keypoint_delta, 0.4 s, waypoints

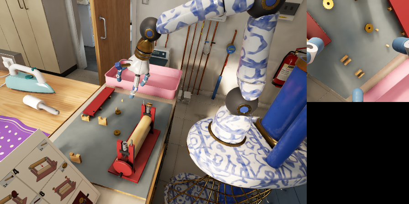R -60 393 631, -26 96 13, -12 -17 98, 99, tips 0 -57 147, 50 29 147, -50 28 147. Base. Camera 621, 5 60 80, 100 -8 0

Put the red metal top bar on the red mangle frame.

R409539568577506506464504471t500500500i501500500m499500500
